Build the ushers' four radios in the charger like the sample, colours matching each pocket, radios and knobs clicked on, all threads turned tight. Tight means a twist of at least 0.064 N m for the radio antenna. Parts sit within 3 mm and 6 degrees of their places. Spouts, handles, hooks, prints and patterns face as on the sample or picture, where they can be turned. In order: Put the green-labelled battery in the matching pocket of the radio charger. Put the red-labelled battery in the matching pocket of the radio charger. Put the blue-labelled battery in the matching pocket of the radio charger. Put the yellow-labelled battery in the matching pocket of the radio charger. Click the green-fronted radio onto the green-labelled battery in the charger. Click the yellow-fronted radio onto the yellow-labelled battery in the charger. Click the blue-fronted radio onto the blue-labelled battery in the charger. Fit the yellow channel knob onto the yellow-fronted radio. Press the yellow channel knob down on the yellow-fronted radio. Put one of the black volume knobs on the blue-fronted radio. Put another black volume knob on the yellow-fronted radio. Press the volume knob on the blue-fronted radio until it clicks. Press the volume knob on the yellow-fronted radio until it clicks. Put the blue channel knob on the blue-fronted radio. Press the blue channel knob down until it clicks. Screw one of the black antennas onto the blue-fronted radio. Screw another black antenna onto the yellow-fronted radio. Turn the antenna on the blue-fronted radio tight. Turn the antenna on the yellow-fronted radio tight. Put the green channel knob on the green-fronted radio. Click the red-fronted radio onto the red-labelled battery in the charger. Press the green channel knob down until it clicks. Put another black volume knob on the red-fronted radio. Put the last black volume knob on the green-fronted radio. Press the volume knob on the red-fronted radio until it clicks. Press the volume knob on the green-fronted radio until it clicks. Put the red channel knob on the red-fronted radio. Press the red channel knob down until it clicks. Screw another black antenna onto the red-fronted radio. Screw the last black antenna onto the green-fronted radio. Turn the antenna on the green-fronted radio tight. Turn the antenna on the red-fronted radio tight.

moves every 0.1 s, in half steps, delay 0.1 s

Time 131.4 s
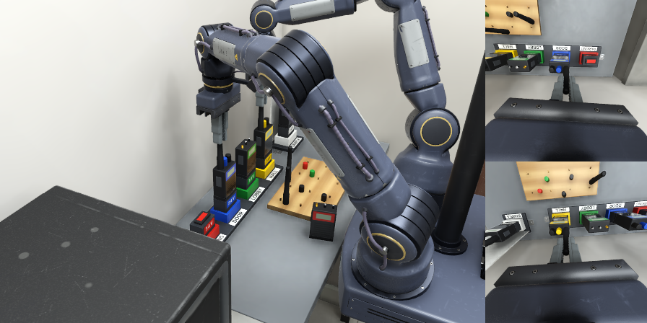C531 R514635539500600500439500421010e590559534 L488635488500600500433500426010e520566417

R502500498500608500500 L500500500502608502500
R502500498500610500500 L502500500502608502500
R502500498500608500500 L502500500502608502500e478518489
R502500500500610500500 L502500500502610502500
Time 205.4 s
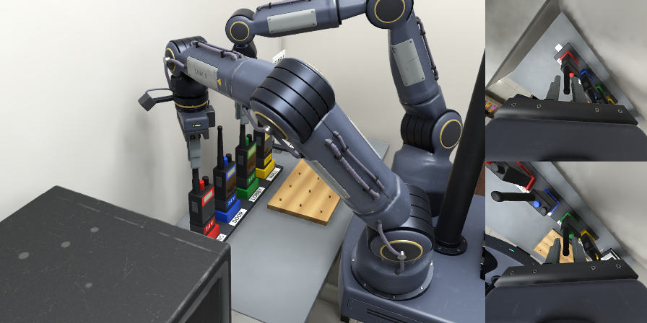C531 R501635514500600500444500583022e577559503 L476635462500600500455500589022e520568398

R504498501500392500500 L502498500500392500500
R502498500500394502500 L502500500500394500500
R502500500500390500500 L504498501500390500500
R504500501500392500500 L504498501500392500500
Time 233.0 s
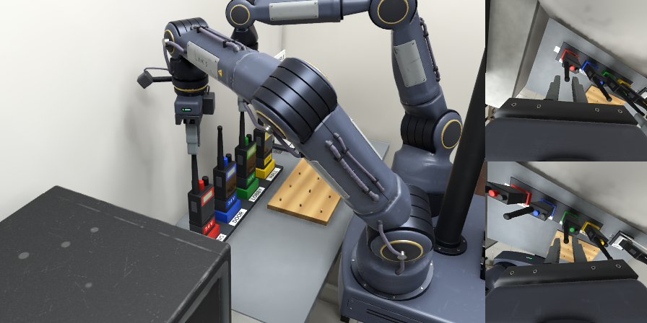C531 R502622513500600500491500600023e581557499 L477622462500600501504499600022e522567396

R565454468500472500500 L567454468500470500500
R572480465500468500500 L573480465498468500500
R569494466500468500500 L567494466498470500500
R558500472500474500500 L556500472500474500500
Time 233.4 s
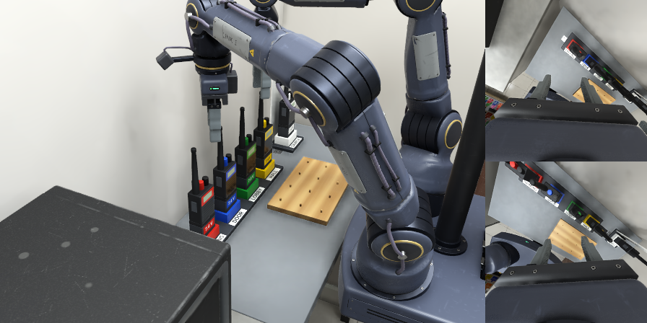C531 R516613506499600500471500596060e596552502 L491613455500600500483500599059e537560390

R548500476500478498500 L548502476500478500500
R535500483500484498500 L537500484500484500500
R525500489500490500500 L523500489500490500500
R513500495500494500500 L513498495500494500500
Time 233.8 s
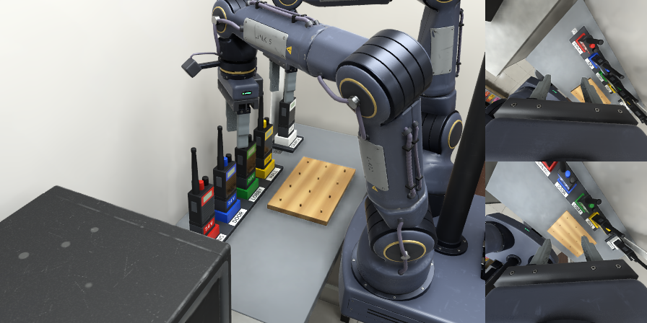C531 R525613502500600500457500590060e604550505 L500613451499600500468499595059e547557388

hold
R504498499 L504498499
hold
hold
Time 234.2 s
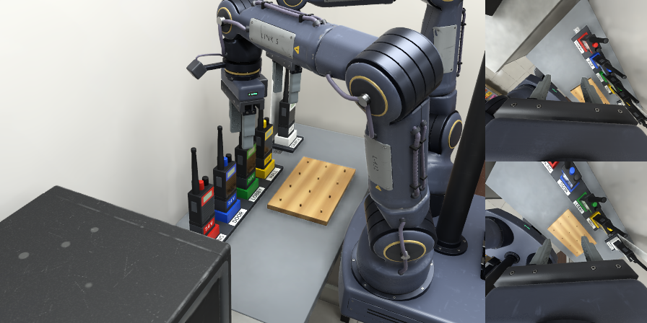C531 R526613502500600500455500589060e604550505 L501613450499600500467499594059e548556388

hold
hold
hold
hold
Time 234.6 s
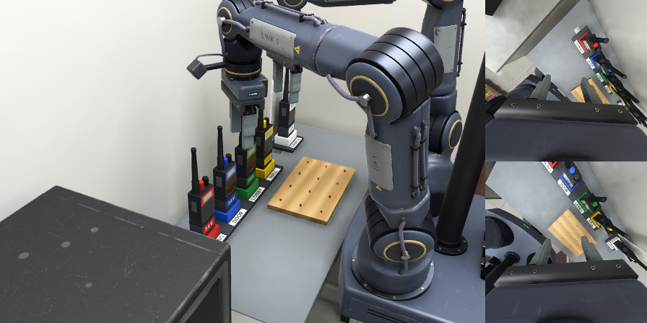C531 R526613502500600500455500589060e604550505 L501613450499600500467499594059e548556388

hold
hold
hold
hold
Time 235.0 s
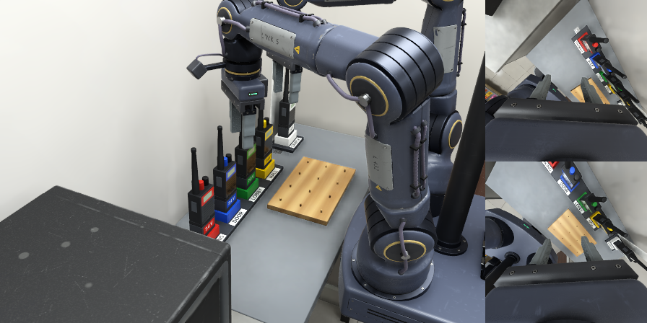C531 R526613502500600500455500589060e604550505 L501613450499600500467499594059e548556388

done
